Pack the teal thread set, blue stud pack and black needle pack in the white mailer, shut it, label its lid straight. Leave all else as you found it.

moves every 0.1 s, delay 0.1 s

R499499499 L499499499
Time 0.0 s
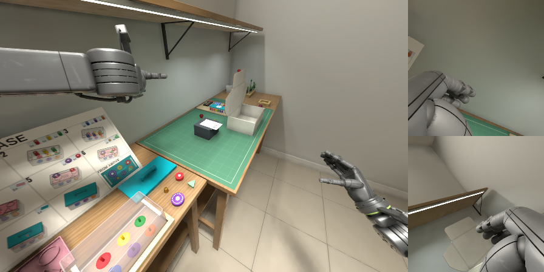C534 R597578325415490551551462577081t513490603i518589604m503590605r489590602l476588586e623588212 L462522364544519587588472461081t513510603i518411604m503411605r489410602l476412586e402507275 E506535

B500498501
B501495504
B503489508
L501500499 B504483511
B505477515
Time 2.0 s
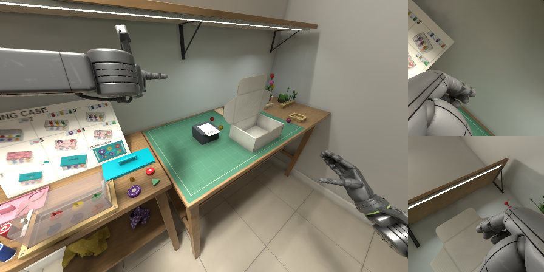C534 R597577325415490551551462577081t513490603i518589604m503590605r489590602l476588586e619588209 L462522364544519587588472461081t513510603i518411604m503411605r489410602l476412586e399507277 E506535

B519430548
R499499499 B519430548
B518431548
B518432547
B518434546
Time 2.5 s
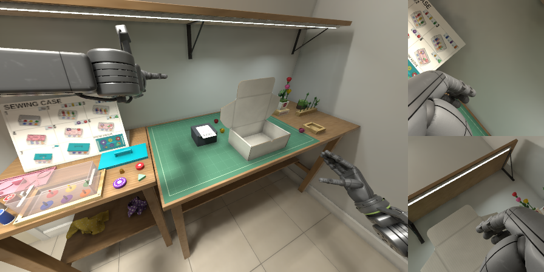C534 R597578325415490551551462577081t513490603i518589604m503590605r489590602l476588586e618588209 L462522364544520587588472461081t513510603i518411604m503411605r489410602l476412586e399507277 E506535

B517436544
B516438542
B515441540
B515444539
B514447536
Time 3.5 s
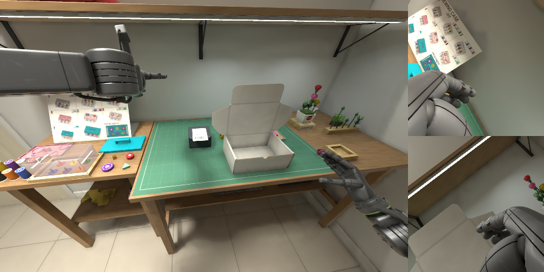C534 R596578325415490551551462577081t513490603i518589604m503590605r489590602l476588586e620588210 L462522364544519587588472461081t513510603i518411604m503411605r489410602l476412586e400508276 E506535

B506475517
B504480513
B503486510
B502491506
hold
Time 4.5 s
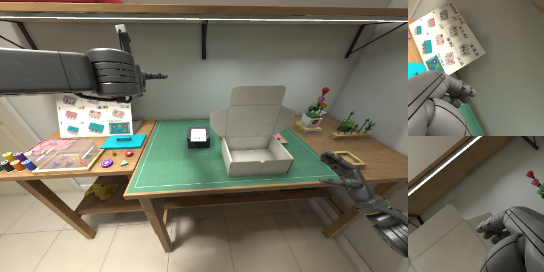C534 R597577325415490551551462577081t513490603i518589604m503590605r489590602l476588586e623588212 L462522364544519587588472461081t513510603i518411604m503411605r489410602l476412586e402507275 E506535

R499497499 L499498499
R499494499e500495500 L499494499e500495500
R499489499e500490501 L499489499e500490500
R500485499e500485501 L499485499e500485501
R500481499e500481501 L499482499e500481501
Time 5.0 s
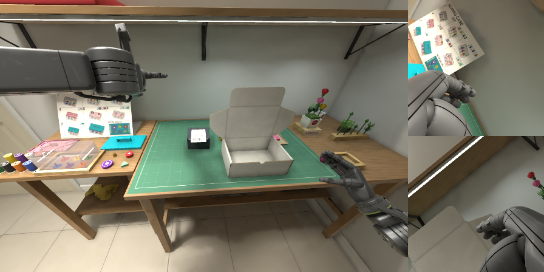C534 R597577325415490551551462577081t513490603i518589604m503590605r489590602l476588586e623589212 L462522364544519587588472461081t513510603i518411604m503411605r489410602l476412586e402508275 E506535

R499477499e500478500 L499478499e500478501
R499473499e500475500 L499474498e500475500
R499470499e501473500 L499470498e501473500
R499468499e501471500 L499467499e501473499
R499470499e501473500 L499470499e501474500
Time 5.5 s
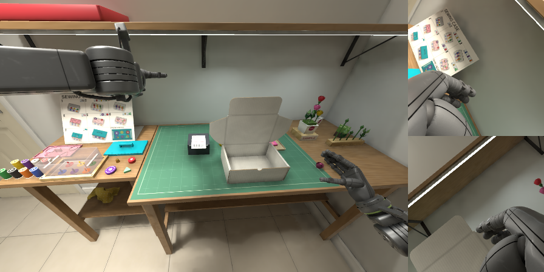C534 R597577325415490551551462577081t513490603i518589604m503590605r489590602l476588586e623588212 L462522363544519587588472461081t513510603i518411604m503411605r489410602l476412586e402507275 E506535

R500473499e500475500 L499473499e500475500
R500475499e500476500 L499475499e500475501
R499475499e500475500 L499475499e500475501
R499474499e500475500 L499475499e500475501
R499473499e500474500 L499474498e501474500
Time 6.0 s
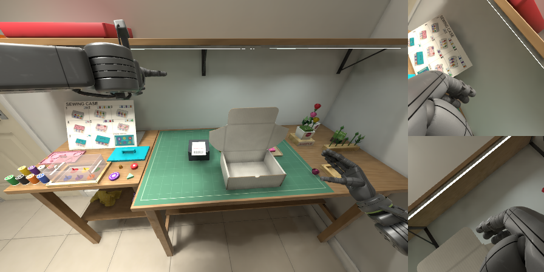C534 R597576325415490551551462577081t513490603i518589604m503590605r489590602l476588586e623589212 L462521364544520587588472461081t513510603i518411604m503411605r489410602l476412586e402508275 E506535

R499473499e500474500 L499473498e501474500
R499474499e500474500 L499474499e501474500
R499475498e500475500 L499475499e500475501
R499474499e500475500 L499474499e500475501
R499475499e500475500 L499475499e500475501
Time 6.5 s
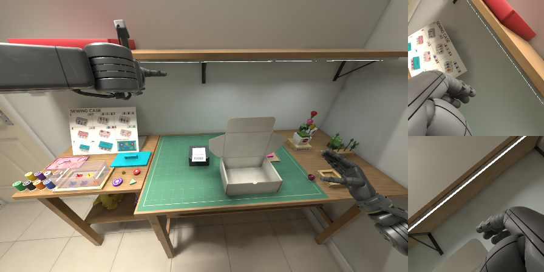C534 R596576325415490551551462577081t513490603i518589604m503590605r489590602l476588586e623589212 L462521364544519587588472461081t513510603i518411604m503411605r489410602l476412586e402508275 E506535

R499473499e500475501 L499474499e501474500
R500474499e500475500 L499475499e501475500
R500475499e500476500 L499475498e500476501
R499474499e500475500 L499474498e500476501
R499475499e500475500 L499475499e500475501
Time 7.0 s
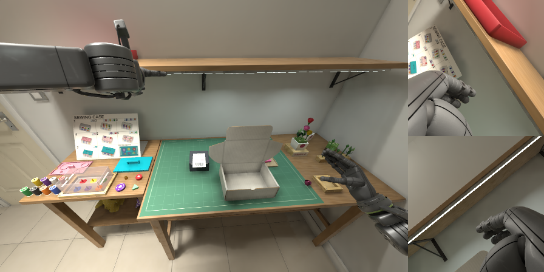C534 R597576325415490551551462577081t513490603i518589604m503590605r489590602l476588586e623589212 L462521363544519587588472461081t513510603i518411604m503411605r489410602l476412586e402508275 E506535

R499474498e500474500 L499474499e501474501
R499474498e500474500 L499474499e501474500
R499474499e500475501 L499475498e501475500
R499475499e500476501 L499475498e500476501
R499473499e500475501 L499474499e500475501
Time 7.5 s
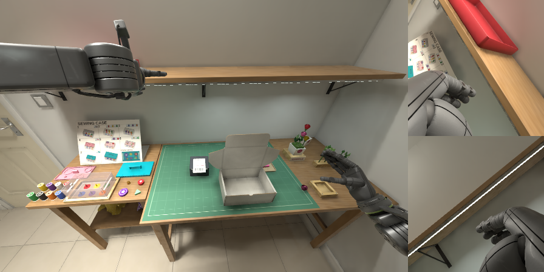C534 R596576325415490551551462577081t513490603i518589604m503590605r489590602l476588586e623589211 L462521363544519587588472461081t513510603i518411604m503411605r489410602l476412586e402508275 E506535

R499474499e500474501 L499474499e501474501
R499473499e500474501 L499474499e501474500
R500474499e500475501 L499474498e501475500
R500475498e500476500 L499475498e500476501
R499474498e500475500 L499474499e500475501
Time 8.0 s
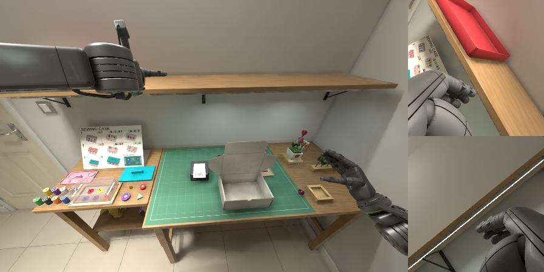C534 R597576325415490551551462577081t513490603i518589604m503590605r489590602l476588586e623589211 L462521363544520587588472461081t513510603i518411604m503411605r489410602l476412586e402508275 E506535

R499474499e500475501 L499474499e500475501
R499475499e500475501 L499475499e501475501
R499478499e500476501 L499478498e500476501
R499481499e499478501 L499481498e500477501
R499484499e499483501 L499485499e500482501
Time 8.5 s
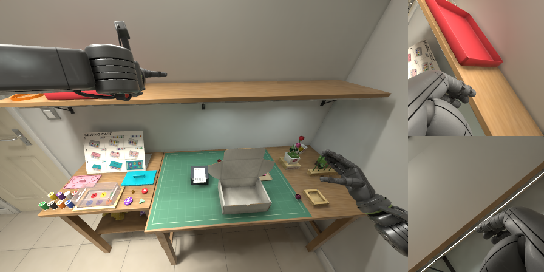C534 R597577325415490551551462577081t513490603i518589604m503590605r489590602l476588586e623589211 L462521363544519587588472461081t513510603i518411604m503411605r489410602l476412586e402508275 E506535

R499489499e500489501 L499490499e500488501
hold
R499497499 L499497499
hold
R499498498
hold
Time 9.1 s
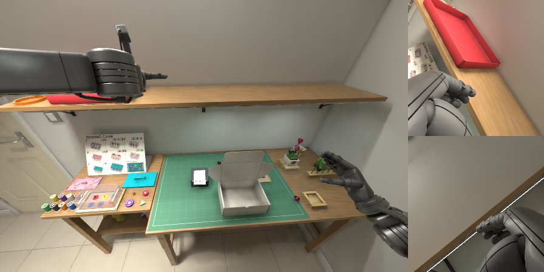C534 R597578325415490551551462577081t513490603i518589604m503590605r489590602l476588586e623588212 L462522364544519587588472461081t513510603i518411604m503411605r489410602l476412586e402507275 E506535

hold
R499500499500500499500 L495512504496498497500
R499502499500499497500 L491527510492496493500
R499504499500499496500 L487542516488494489500
R498506499500499495500 L486549519486493487500e500514517
R498507499500499494500 L486552518485492486500e502513517
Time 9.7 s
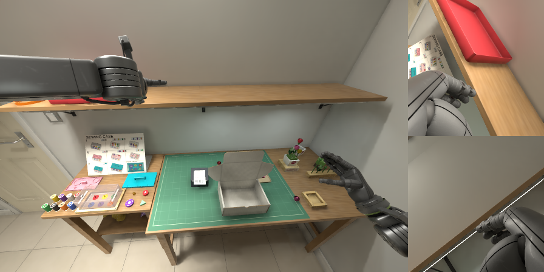C534 R597578325414492551550461578081t513490603i518589604m503590605r489590602l476588586e623587212 L460530367542523587587463468081t513510603i518411604m503411605r489410602l476412586e402510279 E506535

R499508498500498493500 L487551515485491486500
R499508498500498492500 L488549511485490486500
R499508498500497492500 L490547508485489486500
R499508498500497492500 L491545506486488486500
R499508499500497492500 L493543504486487486500e505512514
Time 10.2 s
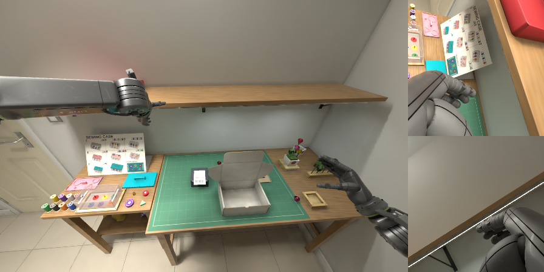C534 R596583325413501548543456579081t513490603i518589604m503590605r489590602l476588586e624585213 L454554374536535586579440491081t513510603i518411604m503411605r489410602l476412586e402517286 E506535

R499508499500498491500 L494541502487487487500e506510513
R499507499500498492500 L495538499487487487500
R499507498500497492500 L497535496487486487500
R499506498500497492500 L497533494487486487500
R499506499500497492500 L499532492487485488500
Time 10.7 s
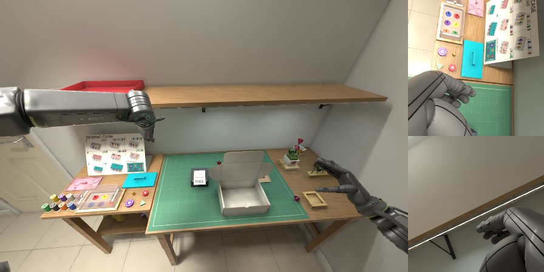C534 R596587324412512545534451580081t513490603i518589604m503590605r489590602l476588586e626581214 L452573375527546584563425520081t513510603i518411604m503411605r489410602l476412586e404523291 E506535

R500506499500497492500 L499530490487485488500
R500505499500497492500 L501528488488484489500
R499505498499497492500 L502526487488484489500
R499505498499497492500 L502524485488484489500
R499505498500497492500 L503523484488483489500
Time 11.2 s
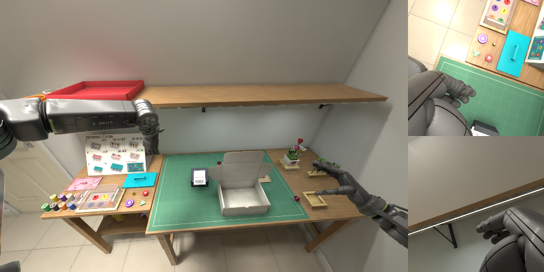C534 R596591324412523541524448582081t513490603i518589604m503590605r489590602l476588586e628577216 L452587371517558580540422548081t513510603i518411604m503411605r489410602l476412586e406528295 E506535

R500505499500497492500 L503521483489483490500e503506505
R499504499500497492500 L504520482489483490500
R500504499499497492500 L505519481489483490500
R500504499499497492500 L505519480489482490500
R500503498500497492500 L505520481489482490500
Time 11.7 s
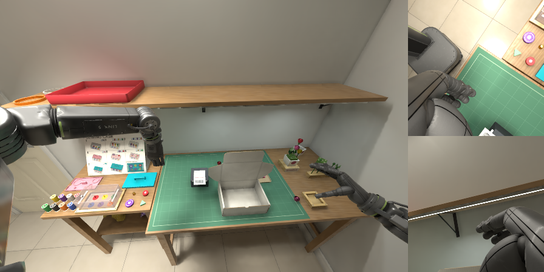C534 R596594324413535536513446583081t513490603i518589604m503590605r489590602l476588586e629573219 L453598363507570571512428569081t513510603i518411604m503411605r489410602l476412586e406531297 E506535

R499503498500497492500 L504520481489482490500
R499503498500497492500 L504521482489483490500
R500504498500497492500 L504522482490483489500
R500504498500497492500 L504523483491482489500
R500504498500497492500 L503524482491482488500
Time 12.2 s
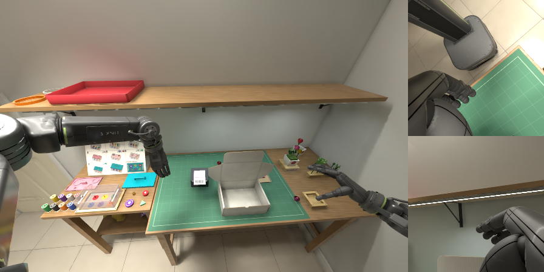C534 R597596324417545532503445584081t513490603i518589604m503590605r489590602l476588586e631568221 L456608355500580560481442579081t513510603i518411604m503411605r489410602l476412586e404536298 E506535

R499504497500497492500 L503524483491482488500
R499504497500496492500 L502525484491482488500
R499504496500496492500e501494504 L503526485492482488500
R499504496500497492500e501495504 L502525486493484489500
R499503496e500499500 L501517490495489492500
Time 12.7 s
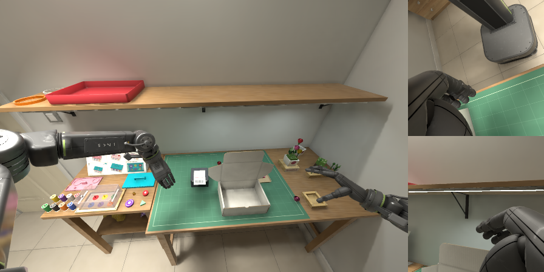C534 R597599324421555528491446584081t513490603i518589604m503590605r489590602l476588586e631565224 L458620348500588548449459576081t513510603i518411604m503411605r489410602l476412586e400544296 E506535

R499501497500499497500e500500501
hold
hold
hold
hold
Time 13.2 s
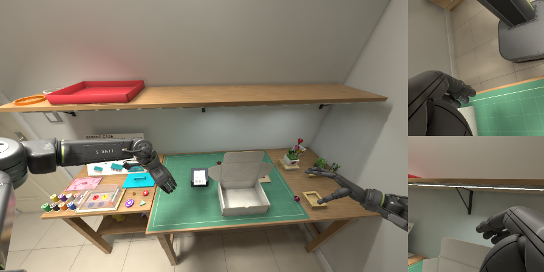C534 R597600324424559526487446583081t513490603i518589604m503590605r489590602l476588586e631564224 L458624345502590544439466572081t513510603i518411604m503411605r489410602l476412586e398547295 E506535

hold
hold
L499499498
hold
L499499498
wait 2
R499501497500499497500 L500510495498493495500
R499504496500498495500e500500501 L501520491496487491500
R499505495501497493500e500501500 L501528488495483488500
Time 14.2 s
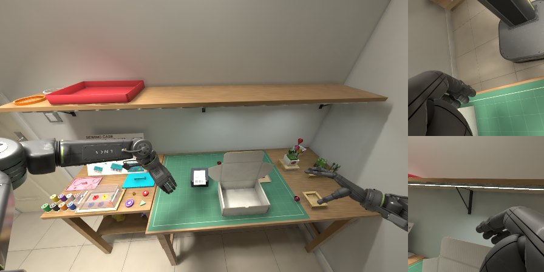C534 R597601323424560526486447583081t513490603i518589604m503590605r489590602l476588586e631564224 L458625345502590543437467571081t513510603i518411604m503411605r489410602l476412586e398548295 E506535

R499506494501497492500e500501500 L501530489495482487500e492518493
R499506494501497492500e500499500 L501530490495481487500
R499507493500497492500 L501531491495481487500
R499507493501496492500 L500531491496481487500
R499507493501496492500 L500532492497482486500
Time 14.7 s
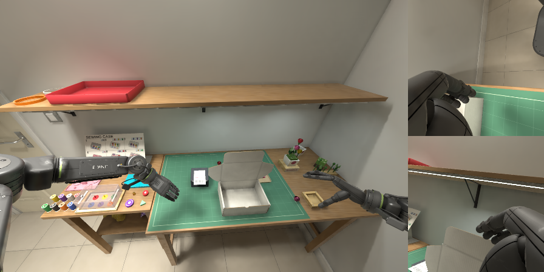C534 R598604322430568523477448582081t513490603i518589604m503590605r489590602l476588586e631564224 L460638340508592537415487551081t513510603i518411604m503411605r489410602l476412586e394556292 E506535

R499508493501496492500 L500531493498482486500
R499508492501497493500 L499531494498481487500
R499508491502497493500 L499529494498481488500
R499509490502497493500 L499527494498481488500
R499510490502496492500 L499523494498480488500
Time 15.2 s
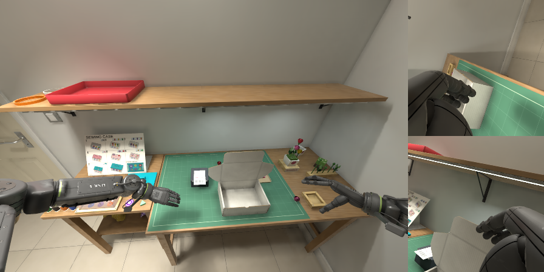C534 R598609319438575521466450580081t513490603i518589604m503590605r489590602l476588586e632564223 L460653338516592536403508524081t513510603i518411604m503411605r489410602l476412586e391569286 E506535

R499510489502496492500 L499521495498480489500
R498510488502497492500 L498519495498480489500
R498509488502497493500 L498517494498479490500
R497509486502497492500 L498513494497479490500
R497508485502497492500 L498511494497479491500
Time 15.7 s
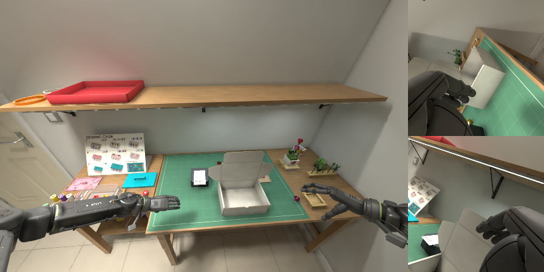C534 R598614315446582520456452576081t513490603i518589604m503590605r489590602l476588586e631567220 L460662336520590539403525493081t513510603i518411604m503411605r489410602l476412586e389582277 E506535

R497508484502498492500 L498508494497479491500
R496507483502499492500 L497507494497479492500
R495507482502499492500 L497504494496479492500
R495507481501499492500e493511479 L497502494496479493500
R495506480501500492500e491514477 L497500494496478493500
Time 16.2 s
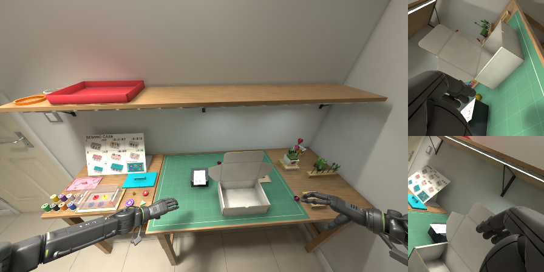C534 R597618308456587522448456573081t513490603i518589604m503590605r489590602l476588586e629571212 L459666334519590540415536460081t513510603i518411604m503411605r489410602l476412586e388593264 E506535

R494506479501500492500e489516475 L496499495496478494500
R493505477502500492500e487515473 L496497495495478494500
R493504477502501492500e485516473 L496494495495478494500
R493504477502501492500e483516473 L496492494495478494500
R493503478501501493500e482516475 L495491494495479495500
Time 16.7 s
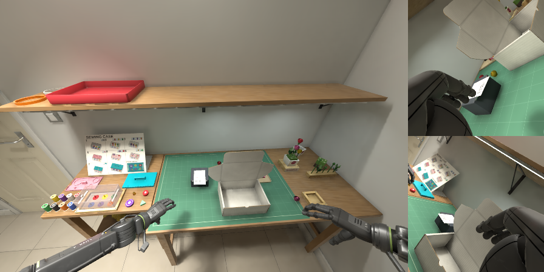C534 R595621299468592524443461572081t513490603i518589604m503590605r489590602l476588586e624578201 L457665332515591538438539432081t513510603i518411604m503411605r489410602l476412586e390602251 E506535

R493502481501501494500e483514478 L495490495494479495500
R494502484501501495500e485511481 L495489495494479495500
R496501487500501496500e488509485 L496489496495482496500
R497500490500501497500e490508489 L497491496496485497500
R498500494 L498494498
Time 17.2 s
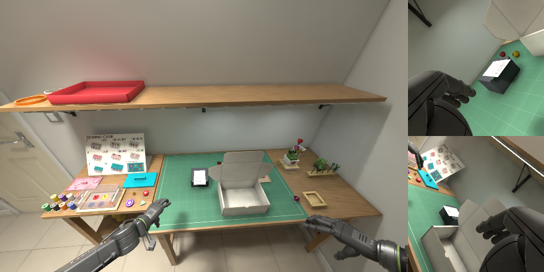C534 R592622292477594526441465573081t513490603i518589604m503590605r489590602l476588586e616584192 L455661330511593534466536413081t513510603i518411604m503411605r489410602l476412586e394607242 E506535

L499497499499496499500
R499500499
hold
hold
hold
hold
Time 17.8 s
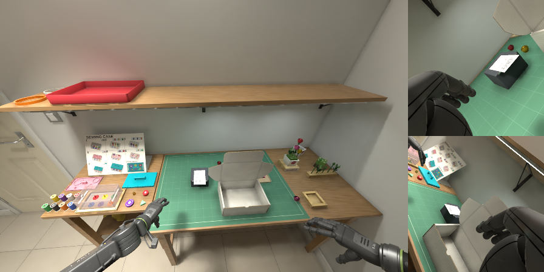C534 R592622290478594526441466573081t513490603i518589604m503590605r489590602l476588586e615585190 L455660329510594533474534410081t513510603i518411604m503411605r489410602l476412586e395608240 E506535

R499499499 L500500500
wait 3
B502499500
B507497502
B515494504
B524491506
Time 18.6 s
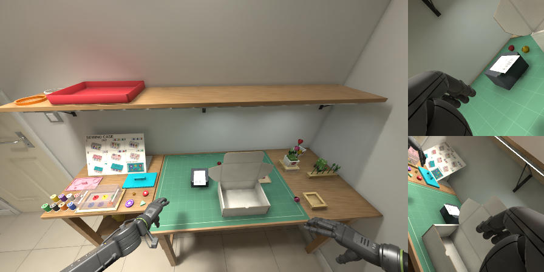C534 R592622291479594526441466573081t513490603i518589604m503590605r489590602l476588586e615585190 L455660330510594533474535410081t513510603i518411604m503411605r489410602l476412586e395608241 E506535

B532488508
R502502504 B539485510
B545483511
B551481512
B555479513
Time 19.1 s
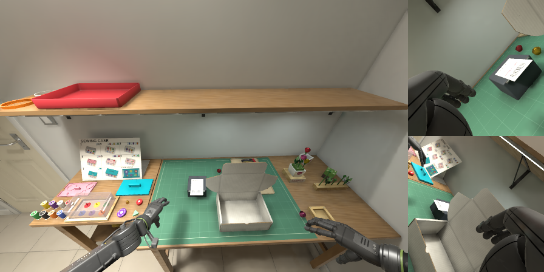C534 R592622290478594526441466573081t513490603i518589604m503590605r489590602l476588586e613585187 L455660330510594533474534410081t513510603i518411604m503411605r489410602l476412586e394608239 E506535

B559478515
B561477516
B563477516
B563476515
B562477515
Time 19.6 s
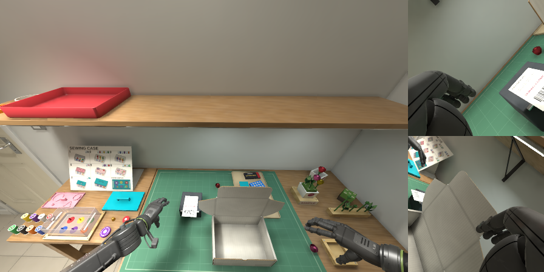C534 R592622290478594526441466573081t513490603i518589604m503590605r489590602l476588586e613585186 L455660330510594533474534410081t513510603i518411604m503411605r489410602l476412586e393608238 E506535

B560478515
B557479514
B553480513
L499499498 B548482512
B542484511
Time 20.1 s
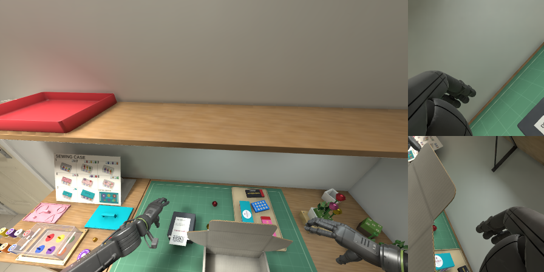C534 R592622290478594526441466573081t513490603i518589604m503590605r489590602l476588586e613585186 L455660329510594533474534410081t513510603i518411604m503411605r489410602l476412586e393608238 E506535

B535486509
B528489507
B521492505
B513495503
hold
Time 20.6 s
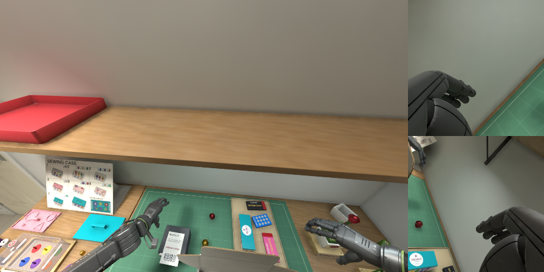C534 R592622289478594526441466573081t513490603i518589604m503590605r489590602l476588586e614585188 L455660329510594533474534410081t513510603i518411604m503411605r489410602l476412586e394608239 E506535

hold
B500500500
E490503
E465511
E432521
